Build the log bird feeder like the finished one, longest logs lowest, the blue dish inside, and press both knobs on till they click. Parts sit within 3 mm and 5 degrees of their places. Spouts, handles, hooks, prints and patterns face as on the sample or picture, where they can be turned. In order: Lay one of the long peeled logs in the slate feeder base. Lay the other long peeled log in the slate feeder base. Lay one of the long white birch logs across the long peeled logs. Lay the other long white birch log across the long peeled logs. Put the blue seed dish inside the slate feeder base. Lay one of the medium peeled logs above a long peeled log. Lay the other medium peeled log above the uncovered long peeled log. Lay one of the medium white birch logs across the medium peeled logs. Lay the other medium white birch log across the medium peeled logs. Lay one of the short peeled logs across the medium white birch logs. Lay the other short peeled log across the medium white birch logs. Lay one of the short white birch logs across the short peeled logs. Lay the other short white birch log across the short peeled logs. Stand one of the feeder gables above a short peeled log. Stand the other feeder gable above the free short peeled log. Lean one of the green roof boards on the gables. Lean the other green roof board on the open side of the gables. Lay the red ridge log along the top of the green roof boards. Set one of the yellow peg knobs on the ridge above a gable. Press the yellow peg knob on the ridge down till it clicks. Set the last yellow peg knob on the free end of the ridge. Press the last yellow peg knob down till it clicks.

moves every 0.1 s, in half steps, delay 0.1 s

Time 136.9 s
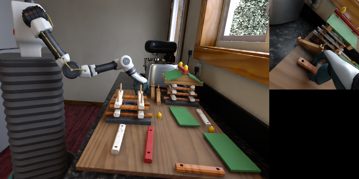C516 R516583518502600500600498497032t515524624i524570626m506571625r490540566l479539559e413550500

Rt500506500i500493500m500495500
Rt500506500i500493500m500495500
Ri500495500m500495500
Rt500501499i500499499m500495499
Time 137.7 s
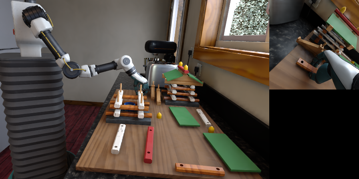C516 R516583518502600500600498497020t515527625i524561626m506563625r490540566l479539559e413550500

R498494501r500500497
R498482501t503525492r500500497l501501498
R498468501501500497500l500500498
R497450495501502497500m499490495r500500497l500500498
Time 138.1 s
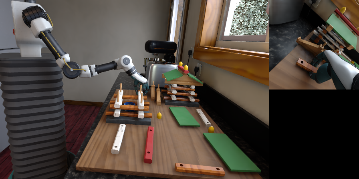C516 R516583518502600500600498497019t515529625i524561626m507563625r490540562l479540556e414550500

R495438485500508500500
R491424460500520500500r500501497l500501498
R485418436500532500500
R481422411500544500500
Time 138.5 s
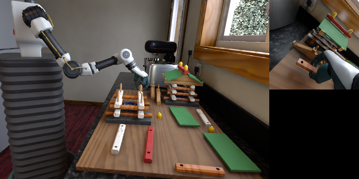C516 R515572514503600500600497491019t515529625i524561626m506563625r490540559l479540553e415548497

R479428398500550500500t504525492r499501498l500501498
R479436389500554500500
R478440386500558500500
R477448384499558503500i497486495r500502499
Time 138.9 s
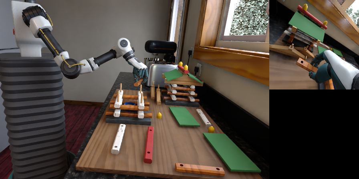C516 R512558495503600499591497460019t515529625i524562626m506563625r490541557l478541551e417544485

R478452381499560503500
R478456377498560501500
R477462379500560500500
R475466376500562500500
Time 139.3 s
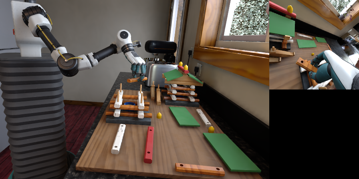C516 R508549471502600499568498427019t515529625i524562626m506563625r490543556l478541551e420536471

R476470378500562500500
R477478375498562501500
R477486379498560501500
R479502398500552500500
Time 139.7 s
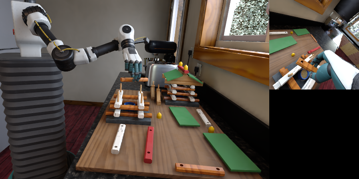C516 R504544446501600498531498405019t515529625i524562626m506563625r490543556l478541551e421526458

R484514416500542500500
R488524450500526500500
R494524479498512501500
R496516497
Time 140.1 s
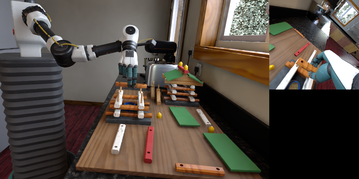C516 R501546428500600499502499400019t515529625i524562626m506563625r490543556l478541551e422522455

R496506502
hold
hold
hold
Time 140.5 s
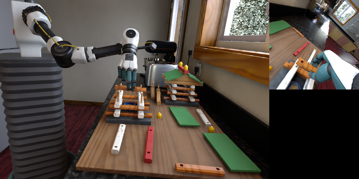C516 R501549428500600498501498400019t515529625i524562626m506563625r490543556l478541551e421522456

Ri498488496m500490496l501499502
hold
Rl501499502
Rl501498502
Rm499490496
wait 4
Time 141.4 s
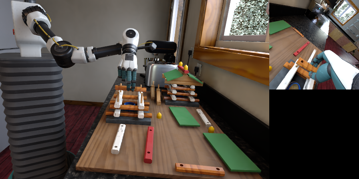C516 R501549428500600498501498400019t515529625i524562626m506563625r490543556l479539554e421522456

R496500500498504496500
R495506498499506494500
R495508498
R496508500
R498508501
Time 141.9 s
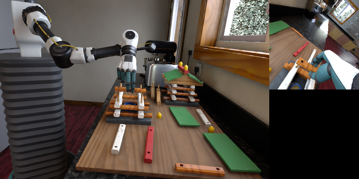C516 R500551427502600497498497400019t515529625i524562626m506563625r490543556l479539554e420523455

R496510502
R496506502
hold
hold
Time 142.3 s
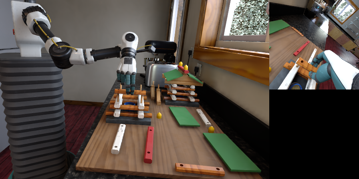C516 R500553427502600497498497400019t515529625i524562626m506563625r490543556l479539554e420524455

hold
R498508501
R498520501
R496534502
R496540502
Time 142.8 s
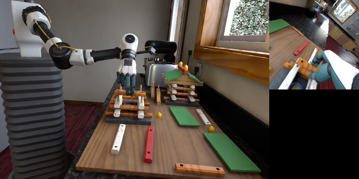C516 R500555427502600498498498400019t515529625i524562626m506563625r490543556l479539554e420524456

R498534501
R498522501
hold
R496502502
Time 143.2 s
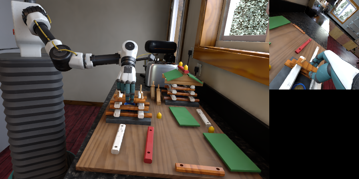C516 R500562427502600498498498400019t515529625i524562626m506563625r490543556l479539554e419527457

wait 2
Rt502513497i499494498m500495498
Rt499500500i500499500m500499500
Rt500498500i500502500m500502500
Rt500496500i500504500m500504500
Rt500494499i500510499m500508499r500499502l500500501
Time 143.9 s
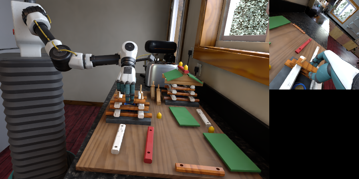C516 R500563427503600497498497400022t515527625i524563626m506564625r490543556l479539554e419527457

Ri500508499m500507500r500500504l500500502
Rt500498499i500504499m500503500r500499504l500501504
R496494502t500501500
R496484502i500499500r500497504l500500503
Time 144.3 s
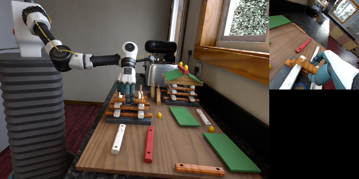C516 R500563427502600498498498400035t515522624i524572625m506571625r490543560l479539556e419527457

R496468502r500498504
R491448496500504500500r500499504l500500502
R481430485500512500500r500500502
R474426480500516500500r500500502
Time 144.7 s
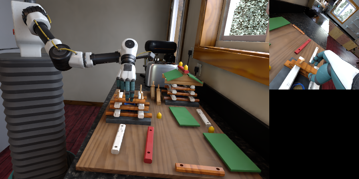C516 R500558427502600498497498400032t515523624i524571625m506570625r490540564l478539559e419526456

R476440483501514502500
R484464490501508502500
R491482496
hold
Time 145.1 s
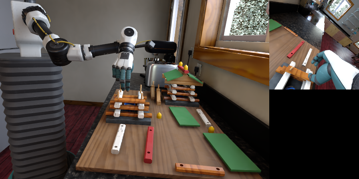C516 R496547423501600498488498401032t515523624i524571625m506570625r490540566l478539560e419519451

hold
hold
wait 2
B500498501
B499496502
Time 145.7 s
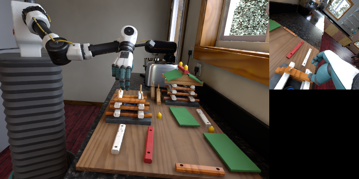C516 R496547423501600498488498401032t515523624i524571625m506570625r490540566l478539560e419519450

B497492503
B495489505
B494485506
B493482508
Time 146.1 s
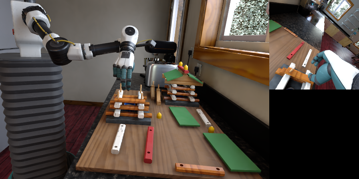C516 R497546422501600497489498401032t515523624i524571625m506570625r490540566l478539560e420519448

B493479509
B491477511
B490474511
B489471513
